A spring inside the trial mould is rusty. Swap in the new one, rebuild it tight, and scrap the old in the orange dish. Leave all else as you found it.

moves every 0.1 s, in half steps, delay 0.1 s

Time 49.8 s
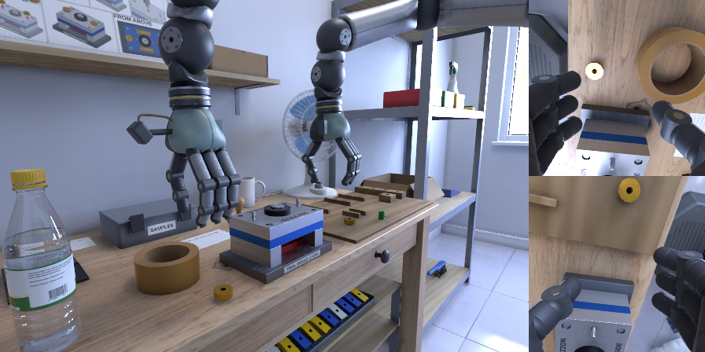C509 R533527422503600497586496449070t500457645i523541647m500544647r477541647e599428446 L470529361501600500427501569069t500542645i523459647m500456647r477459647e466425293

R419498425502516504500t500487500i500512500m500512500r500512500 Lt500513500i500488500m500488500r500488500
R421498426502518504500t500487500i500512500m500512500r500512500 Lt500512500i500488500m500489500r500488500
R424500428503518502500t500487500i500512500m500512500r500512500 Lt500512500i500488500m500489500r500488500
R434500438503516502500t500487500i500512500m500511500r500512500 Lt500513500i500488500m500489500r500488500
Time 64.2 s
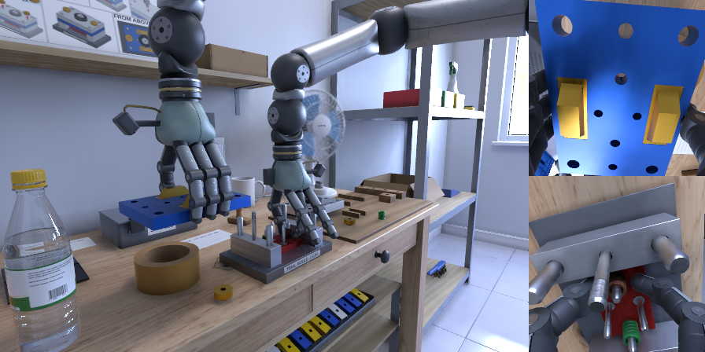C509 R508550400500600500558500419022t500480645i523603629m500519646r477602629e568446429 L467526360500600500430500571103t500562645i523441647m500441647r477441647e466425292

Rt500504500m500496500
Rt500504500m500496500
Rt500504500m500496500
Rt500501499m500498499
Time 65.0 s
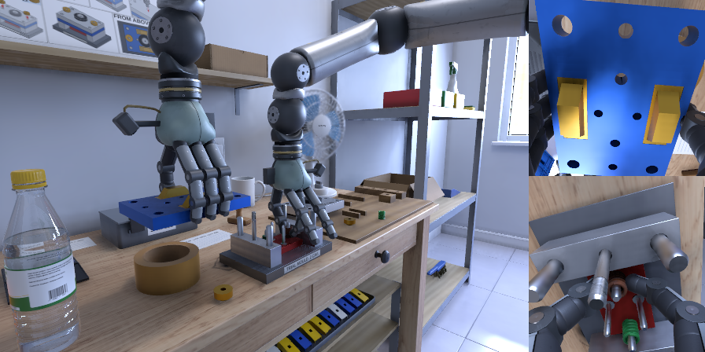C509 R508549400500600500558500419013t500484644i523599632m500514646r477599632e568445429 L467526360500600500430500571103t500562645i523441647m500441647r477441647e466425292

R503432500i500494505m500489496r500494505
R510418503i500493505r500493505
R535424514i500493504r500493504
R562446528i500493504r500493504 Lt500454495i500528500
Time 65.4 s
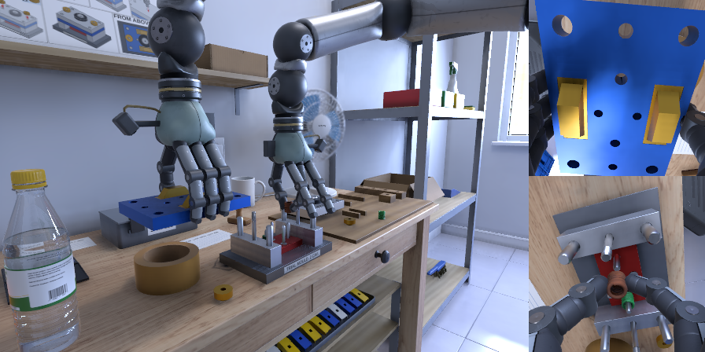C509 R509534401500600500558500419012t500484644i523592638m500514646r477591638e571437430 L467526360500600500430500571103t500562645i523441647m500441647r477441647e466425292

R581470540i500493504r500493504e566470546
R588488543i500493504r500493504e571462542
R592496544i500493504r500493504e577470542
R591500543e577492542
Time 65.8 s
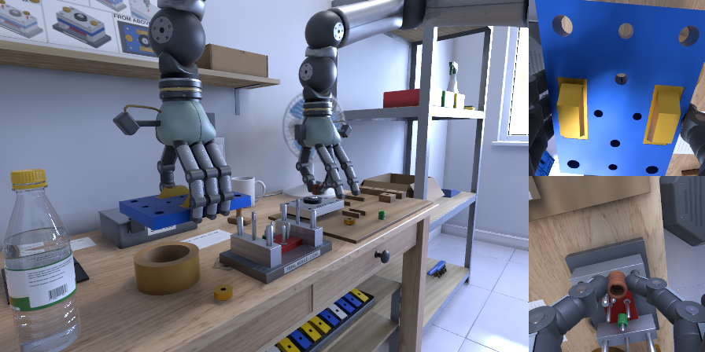C509 R527529410500600500558501419012t500484644i523583643m500514646r477583643e586429440 L467526360500600500430500571103t500562645i523441647m500441647r477441647e466425292

R589510541i500496502r500496502e578504540
R583524539e570512534
R562552528e543538526
R538576517e514562518
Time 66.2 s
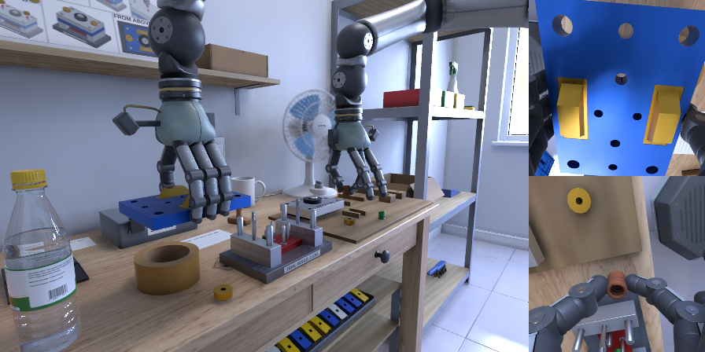C509 R544533419499600500558501419012t500484644i523579645m500514646r477579645e603429449 L467526360500600500430500571103t500562645i523441647m500441647r477441647e466425292

R518580506e499556512
R507568501
R504550498
R504536498t500505498m500492497
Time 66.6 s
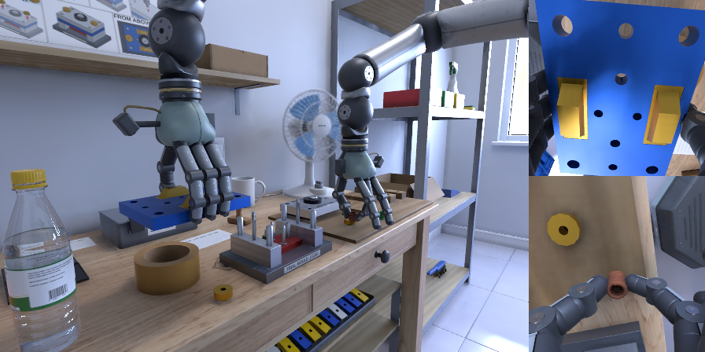C509 R548550420500600500558500419012t500484644i523579645m500514646r477578645e604440451 L467526360500600500430500571103t500562645i523441647m500441647r477441647e466425292

R503526500t500501499m500498499
R503520500t500499500m500501500
hold
Rt500499500m500501500
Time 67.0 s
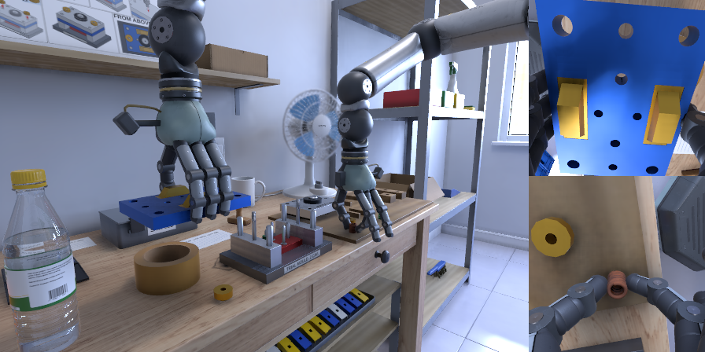C509 R548555420500600500558500419015t500483644i523579645m500516646r477578645e603445451 L467526360500600500430500571103t500562645i523441647m500441647r477441647e466425292

Rt500499500
R503494500t500496500m500503500
R503476500t500493500i500509495m500506500r500509495
R506456502i500514492m500506500r500514492
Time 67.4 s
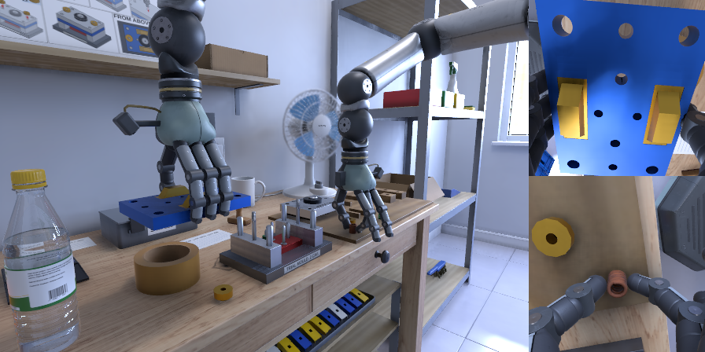C509 R548554420500600500558500419019t500481644i523579645m500517646r477579645e603445451 L467526360500600500430500571103t500562645i523441647m500441647r477441647e466425292

R521438516t500495500i500519488m500505500r500519488
R540436533i500513491r500515490
R561458552i500510492m500502501r500510492e577470514
R574482565i500506495r500506495e586484513
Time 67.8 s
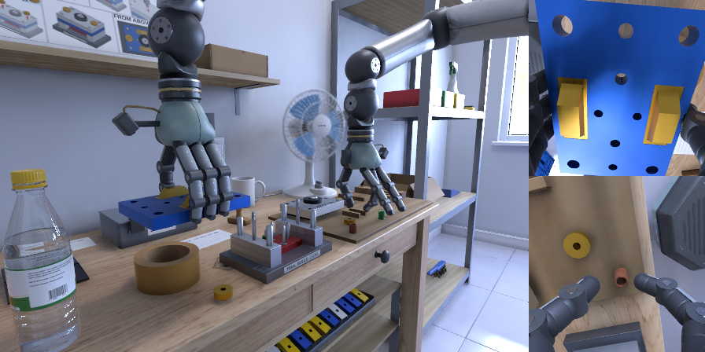C509 R553542426499600500558501419030t500475644i523597634m500523646r477598633e611438453 L467526360500600500430500571103t500562645i523441647m500441647r477441647e466425292

R577494570
R575498566
R565498556i500501499
R551498545500500500500
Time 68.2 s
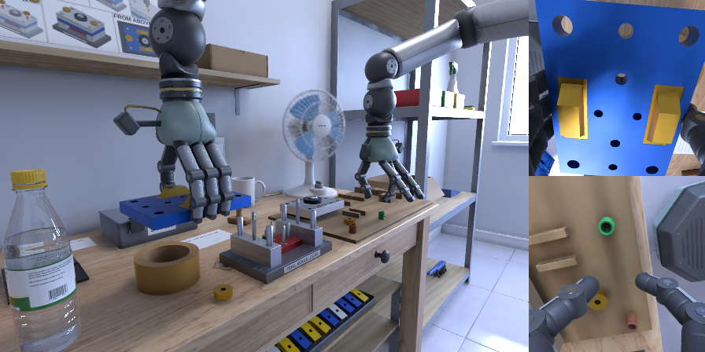C509 R569541441499600500558500419032t500475644i523602630m500524647r477602629e632436455 L467526360500600500430500571103t500562645i523441647m500441647r477441647e466425292

R538500532
R527498521
R513498510
hold
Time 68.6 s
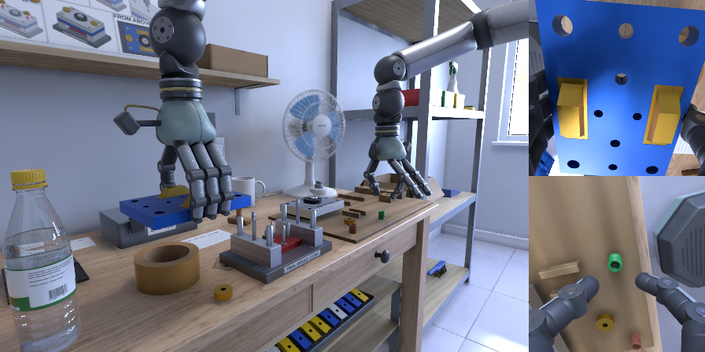C509 R576541447499600500558500419032t500475644i523602629m500524647r477602629e643438455 L467526360500600500430500571103t500562645i523441647m500441647r477441647e466425292

hold
hold
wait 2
R500498497
hold
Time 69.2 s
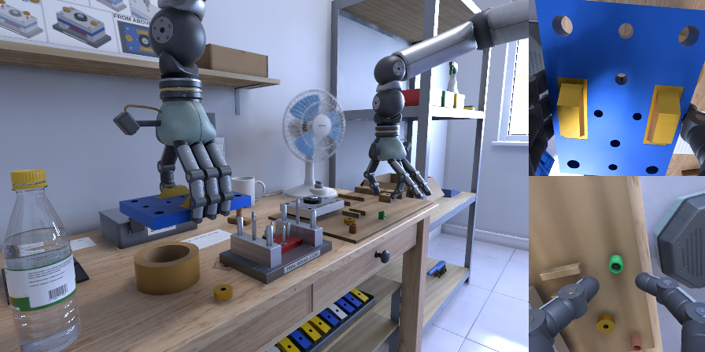C509 R576541447500600500558500419032t500475644i523602629m500524647r477602629e643438455 L467526360500600500430500571103t500562645i523441647m500441647r477441647e466425292

R500498497
hold
hold
R496518495
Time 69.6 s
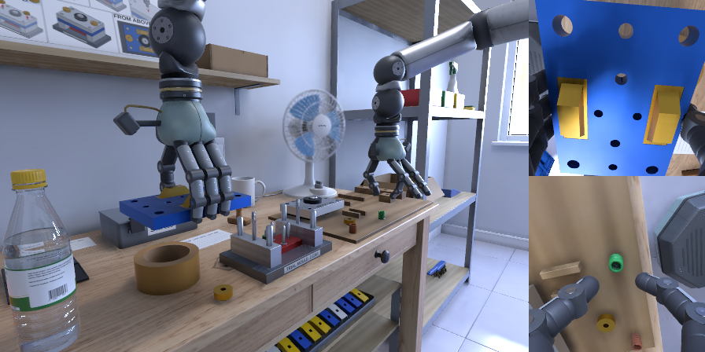C509 R576541447500600500558500419032t500475644i523602629m500524647r477602629e643438455 L467526360500600500430500571103t500562645i523441647m500441647r477441647e466425292

R491540493
R494550495e475534506
R500548497t500501501m500498500e482538504
R502540497t500504501m500494500
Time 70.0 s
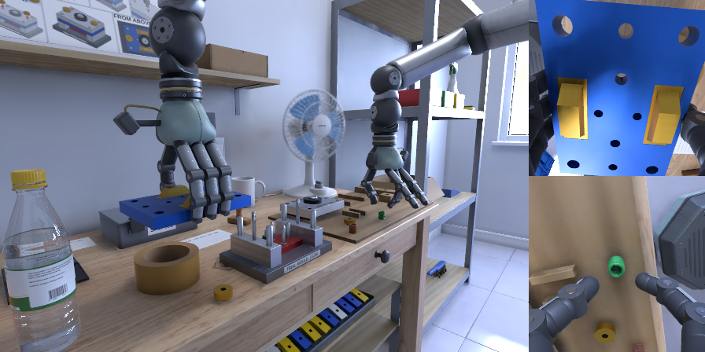C509 R574549447500600500558500419032t500475644i523602629m500524647r477602629e639442456 L467526360500600500430500571103t500562645i523441647m500441647r477441647e466425292

R504528498
R504512498t500505500m500494500
Rt500506500m500494500
Rt500506500m500494500
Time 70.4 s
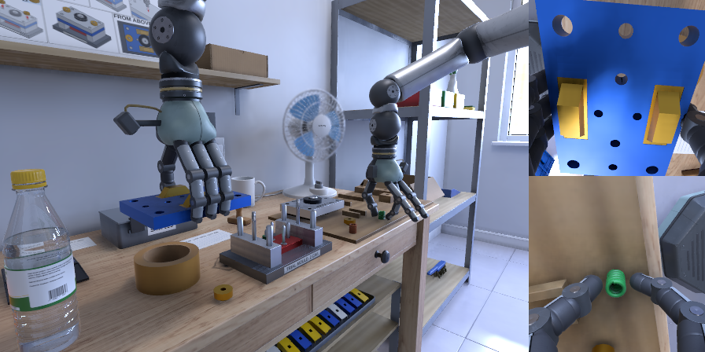C509 R574555446500600500558500419023t500478645i523602629m500519647r477602629e638446456 L467526360500600500430500571103t500562645i523441647m500441647r477441647e466425292

R501498498t500506500m500494500
Rt500501500m500497500
Rt500503498i500499501m500494497r500499501
Rt500506497i500496504m500489495r500496503
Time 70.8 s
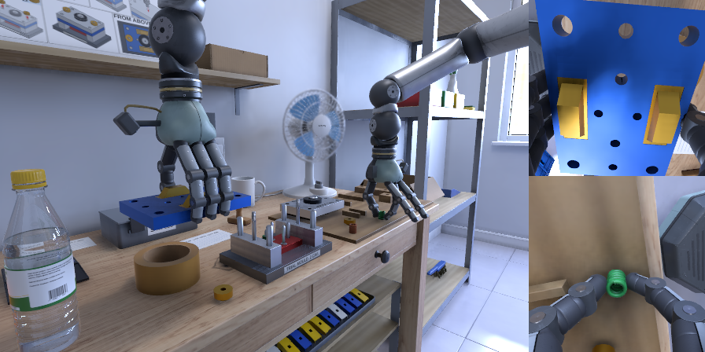C509 R574555446499600500558500419015t500483646i523602629m500515648r477602629e638446456 L467526360500600500430500571103t500562645i523441647m500441647r477441647e466425292

Rt500510496i500494505m500486494r500494505
R501494498i500494505r500494505
R501476498i500494505r500494505
R500450497i500494505r500494505
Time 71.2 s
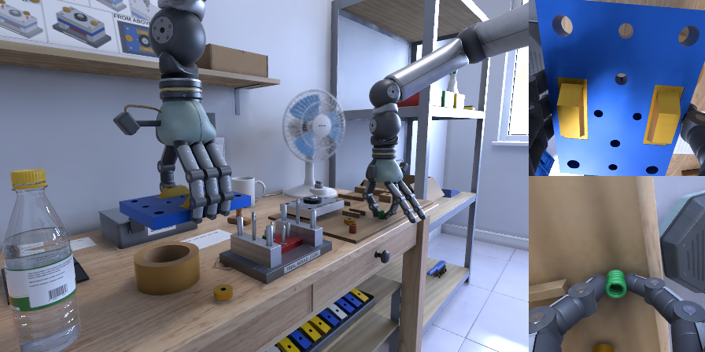C509 R574555446499600500558500419012t500483645i523597634m500513646r477597634e638446456 L467526360500600500430500571103t500562645i523441647m500441647r477441647e466425292

R495422494i500493505r500493505
R486402489
R466404476e471450495
R445420460i500497502r500496502e441450495
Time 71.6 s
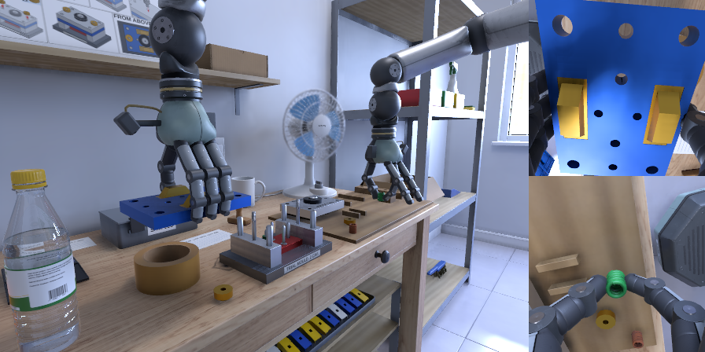C509 R573540445499600500558501419012t500484645i523590639m500513646r477590639e640439455 L467526360500600500430500571103t500562645i523441647m500441647r477441647e466425292

R426452448i500496502r500496502
R415480439r500496502
R409494437r500495503
R411498436i500496502r500495502e390492478
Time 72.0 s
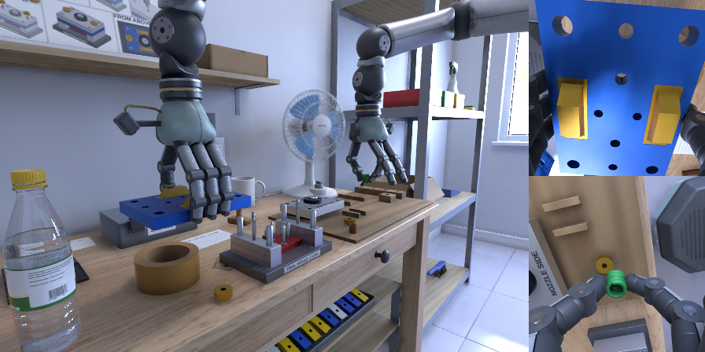C509 R557528435500600500558500419012t500484645i523585642m500513646r477585642e624432454 L467526360500600500430500571103t500562645i523441647m500441647r477441647e466425292

R411498436e390474465
R412498437i500496502r500497501e397478460
R411496436i500497501r500497501e399496457
R411498436e404506454
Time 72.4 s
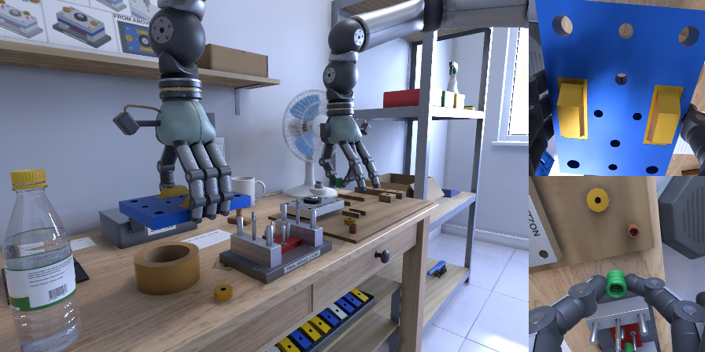C509 R537528421500600500558500419012t500484645i523582643m500513646r477580644e600428447 L467526360500600500430500571103t500562645i523441647m500441647r477441647e466425292

R412498437500500503500i500497501e411506449
R414500438
R422508444
R436520453
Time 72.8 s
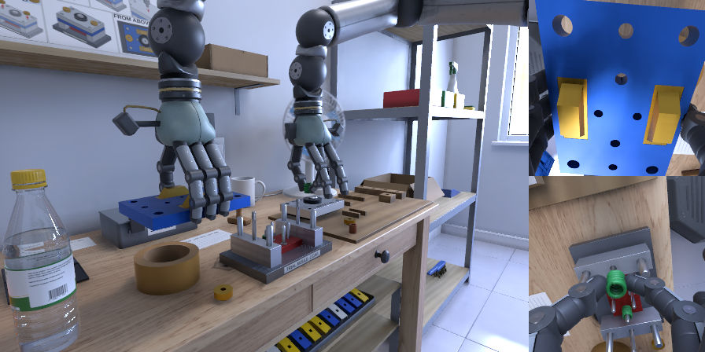C509 R517529406500600500558500419012t500484645i523579645m500513646r477578645e580429436 L467526360500600500430500571103t500562645i523441647m500441647r477441647e466425292

R465532473
R492538491
R504530501 L504490501500500500500
R506518502
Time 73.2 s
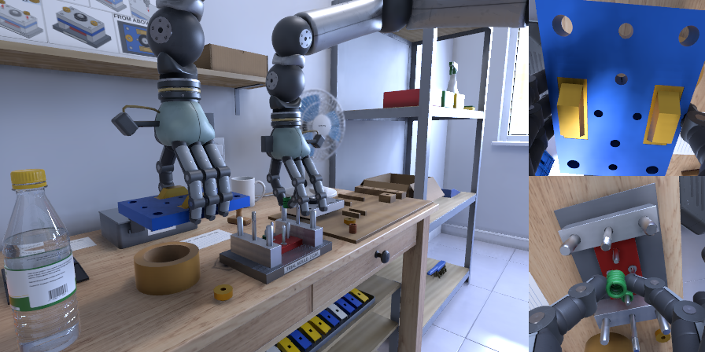C509 R507535399500600500558500419012t500484645i523578645m500513646r477578645e570435429 L467526360500600500430500571103t500562645i523441647m500441647r477441647e466425292

R504510501
hold
hold
hold
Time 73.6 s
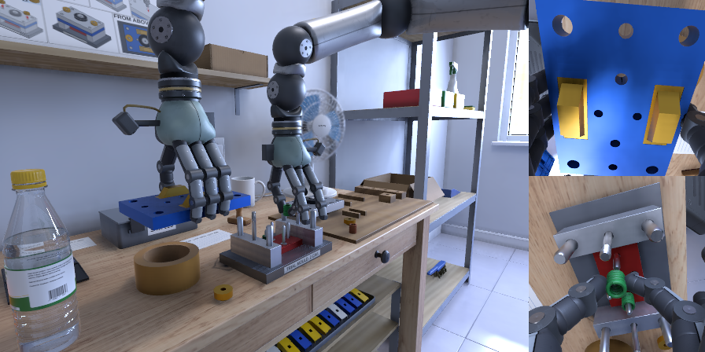C509 R508538400500600500558500419012t500484645i523578645m500513646r477578645e570437429 L467526360500600500430500571103t500562645i523441647m500441647r477441647e466425292

L504492501
hold
R504496501
R506496502
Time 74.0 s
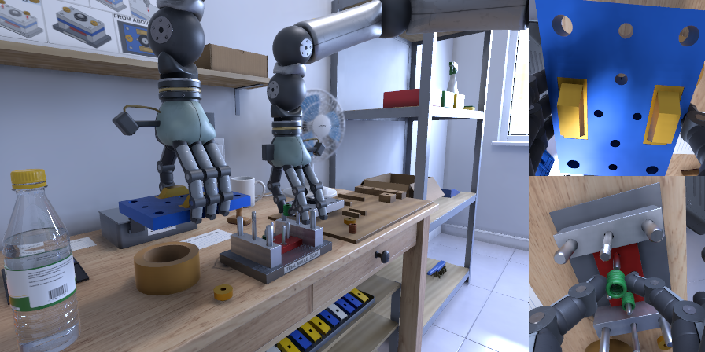C509 R508538400499600500558500419012t500484645i523578645m500513646r477578645e570437429 L467526360500600500430500571103t500562645i523441647m500441647r477441647e466425292

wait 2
Lm500526500r500525500
hold
R504502498
R506512499
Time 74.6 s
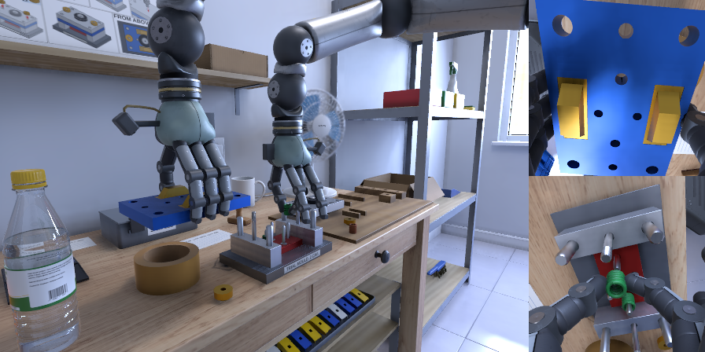C509 R508538400499600500558500419012t500484645i523578645m500513646r477578645e570436429 L467526360500600500430500571103t500562645i523441647m500441647r477441647e466425292

R506516499
R504516498
R504516498
R504514498
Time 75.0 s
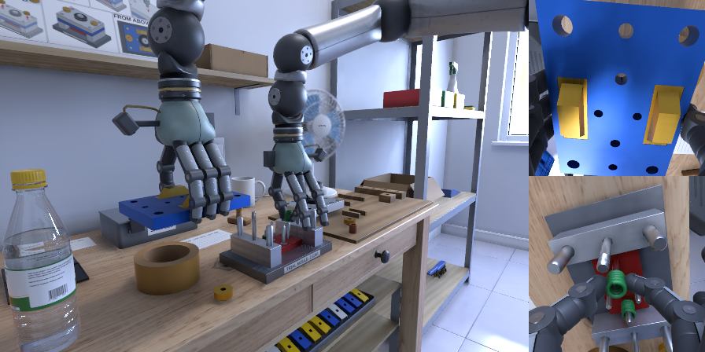C509 R508542400500600500558500419012t500484645i523578645m500513646r477578645e570439429 L467526360500600500430500571103t500562645i523441647m500441647r477441647e466425292

R503516500
R504524501
R504528501t500504499m500493498
R504526501t500501500m500500501
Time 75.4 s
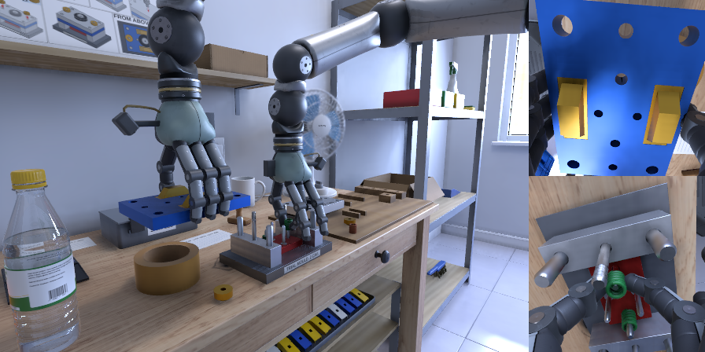C509 R508547400499600500558500419012t500484645i523578645m500513646r477578645e569442429 L467526360500600500430500571103t500562645i523441647m500441647r477441647e466425292

R506518499t500499500m500501500
hold
Rt500499499m500501499
R503498500t500499500
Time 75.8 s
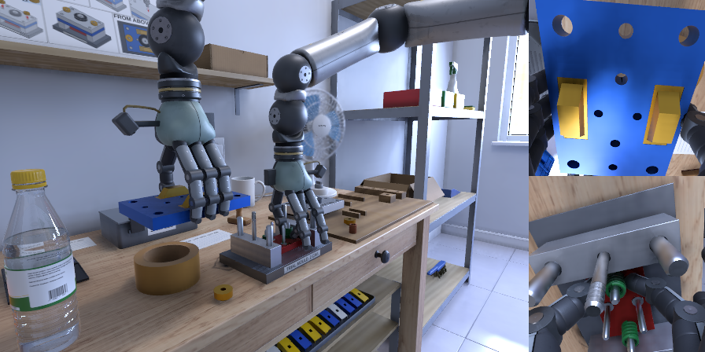C509 R508550400500600500558500419016t500482645i523578645m500515647r477578645e569444429 L467526360500600500430500571103t500562645i523441647m500441647r477441647e466425292

R503492500t500495500i500502499m500505500r500502499
R503480500t500492500i500512494m500508500r500512494
R503462500t500493500i500514492m500508500r500514492e503474500
R503444500t500496500i500514492m500505500r500517490e504462498
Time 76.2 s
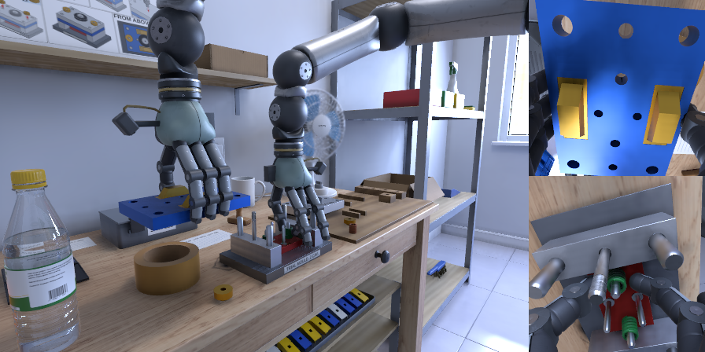C509 R508548400499600500558500419026t500477645i523584642m500520647r477584642e569443429 L467526360500600500430500571103t500562645i523441647m500441647r477441647e466425292

R503432500i500513491r500514490
R503426500i500511492r500510492
R510434520i500507494r500505496 L514492508
R525454560 L529492525500500500500
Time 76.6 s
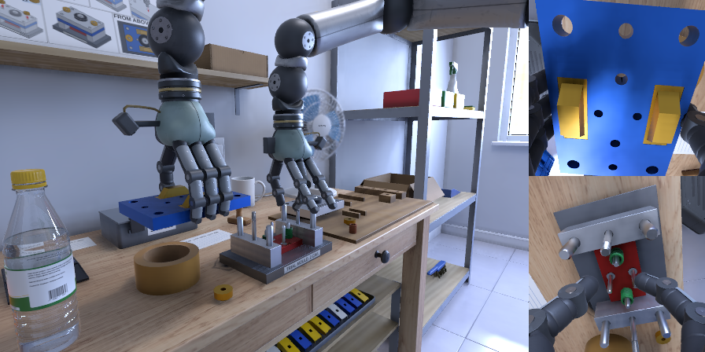C509 R508533400499600500558500419032t500474645i523600632m500524647r477598633e571434429 L467526360500600500430500571103t500562645i523441647m500441647r477441647e466424292

R535474588 L548492545498500499500
R541488600500498500500i500503497r500504496 L568490563e515492572
R541496603500496500500r500503497 L577490570500500497500e520494582
R541498600500494500500 L577490570e523500584
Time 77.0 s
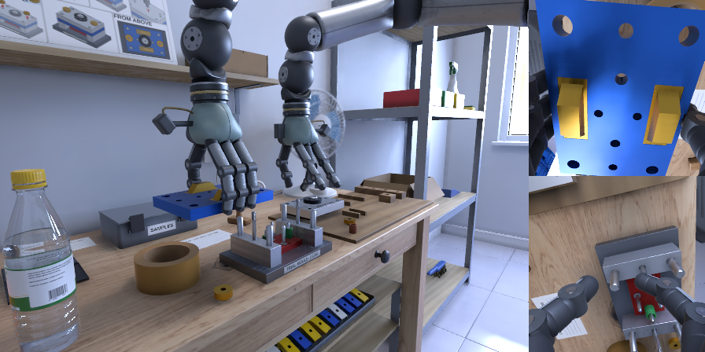C509 R515528420499600500559500419032t500474645i523599632m500524647r477601631e581430437 L478526371501600499430501571103t500562645i523441647m500441647r477441647e468424302

R538498598500494500500 L574492568e526502581
R540498599500494500500 L574494568e530504582
R541502600500492500500 L571498565e533508579
R539508596503492500500 L564508557e534514574
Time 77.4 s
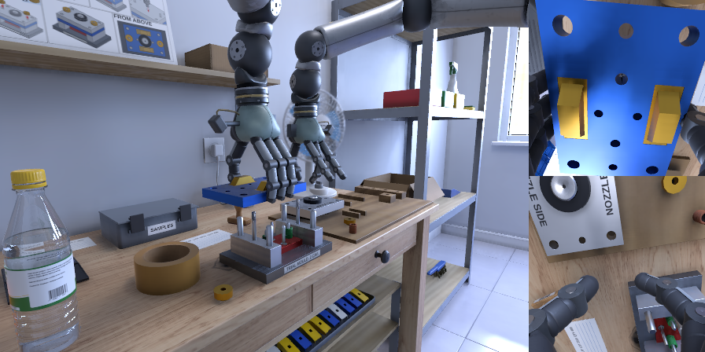C509 R523529442499600499563500422032t500474645i523600632m500524647r477600631e592429444 L494526387502600499430502571103t500562645i523441647m500441647r477441647e473424319

R535518585503494500500 L547516541e525518555
R527528566500494500500 L525520520501500498500e514520534
R518532545500494500500 L508516503e507514518
R508528519503494500500 L500504497e502506507
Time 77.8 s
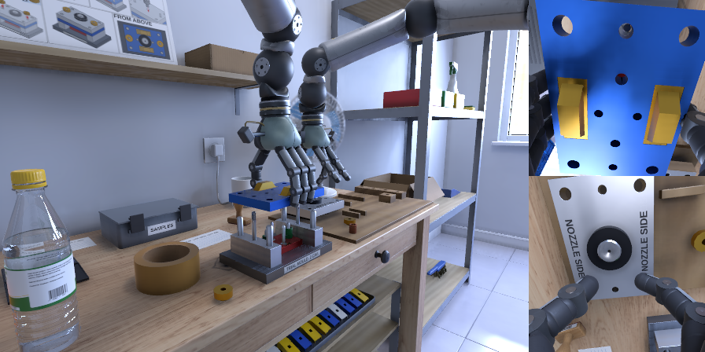C509 R530534460500600499567499426032t500474645i523600632m500524647r477600631e598431447 L503532395502600499430502571103t500562645i523441647m500441647r477441647e479428331

R505520504 Le500502500
R504508498
hold
hold
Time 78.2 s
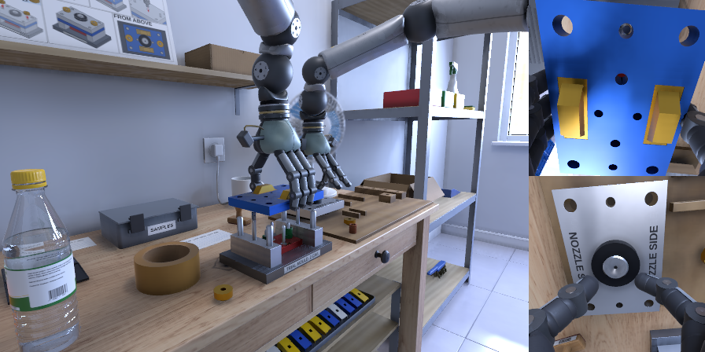C509 R530538462500600500569500427032t500474645i523600632m500524647r477600631e598434448 L503532395502600499430502571103t500562645i523441647m500441647r477441647e478428331

hold
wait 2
R499498494 L501492496
R498496493
hold
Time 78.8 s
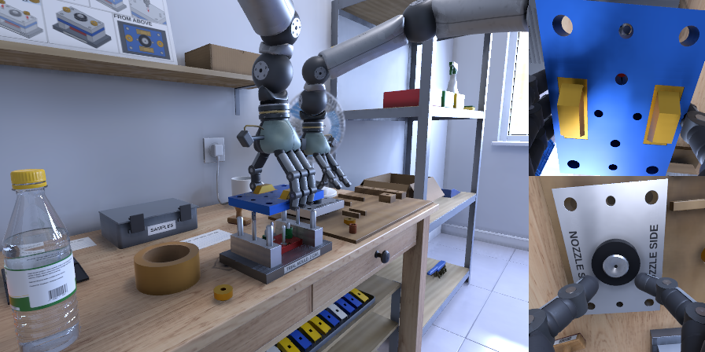C509 R530538461500600500569500427032t500474645i523600632m500524647r477600631e597434448 L503532394502600499430502571103t500562645i523441647m500441647r477441647e478428331

L500492497
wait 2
Rt500495502i500501499m500505502r500501500
Rt500480505i500493505m500520504r500492506
Rt500465504i500487510m500532503r500484511
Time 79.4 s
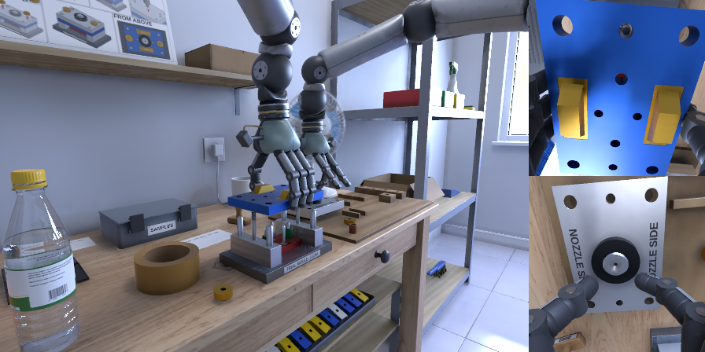C509 R530538461500600500569500427033t500474645i523600632m500524647r477600631e597434447 L502532394502600499430502571103t500562645i523441647m500441647r477441647e478428331

Rt500459499i500482511m500542498r500476513
Rt500465495i500487507m500530496r500480510
Rt500478495i500489505m500520496
Ri500493502
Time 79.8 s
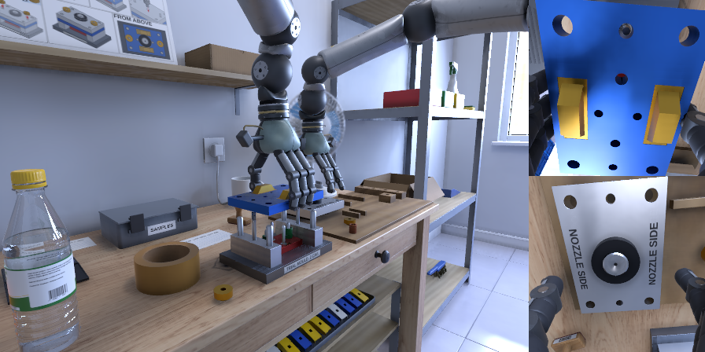C509 R530538461500600500569500427112t500436648i523581644m500565649r477578644e597434447 L502532394502600499430502571103t500562645i523441647m500441647r477441647e478428331

hold
hold
L501494498
L501496498
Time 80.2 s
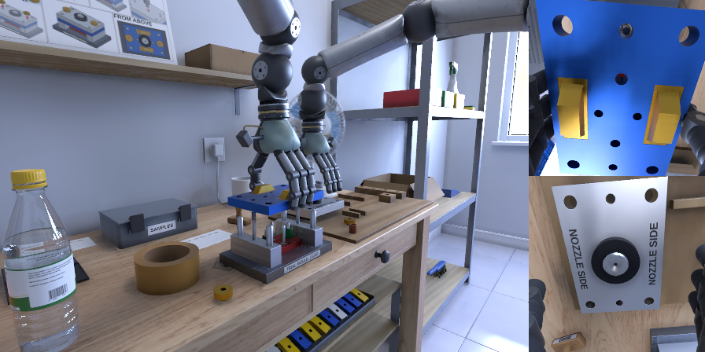C509 R530538461500600500569500427126t500425645i523574646m500574647r477574646e597434447 L502532394502600499430502571103t500562645i523441647m500441647r477441647e478428331

L501498498
L501502498
L501502498
L501502498
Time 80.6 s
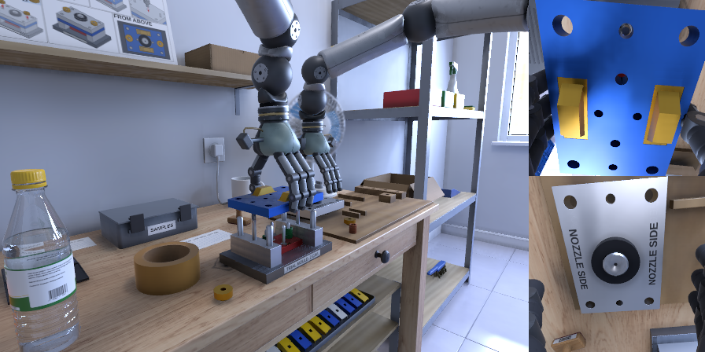C509 R530538461500600500569500427126t500424645i523574646m500574647r477574646e597434447 L502534395502600499430502571103t500562645i523441647m500441647r477441647e478429332

L501502498
L501504496
L501504496500500500500
L500504497
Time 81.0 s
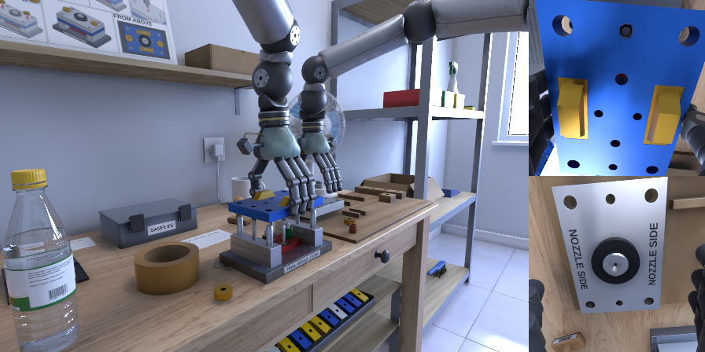C509 R530538461500600500569500427126t500424645i523574646m500574647r477574646e597434447 L502536395502600499430502571103t500562645i523441647m500441647r477441647e478431332

L501502498
L503502500
L501500498
L498496499
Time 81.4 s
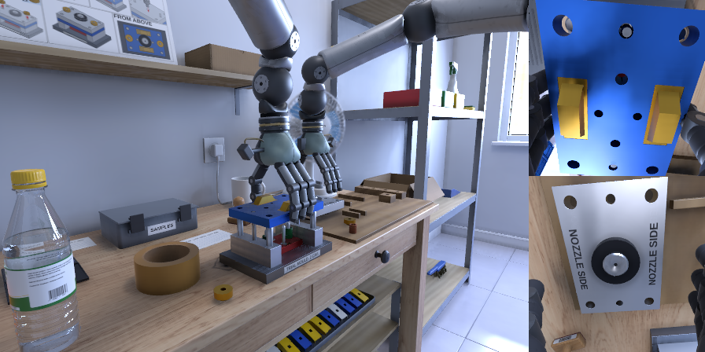C509 R530538461500600500569500427126t500424645i523574646m500574647r477574646e597434447 L503538395502600499430502571103t500562645i523441647m500441647r477441647e478432333

L498492496
L501492493
hold
L503494492
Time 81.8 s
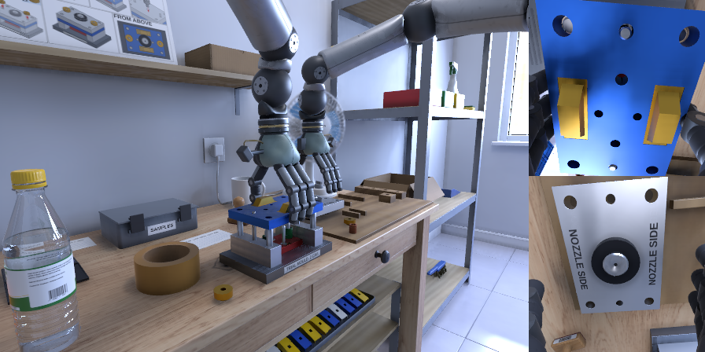C509 R530538461500600500569500427126t500424645i523574646m500574647r477574646e597434447 L502539395502600499430502571103t500562645i523441647m500441647r477441647e478433333

L504494495
L503494500
L501496498
L500496497
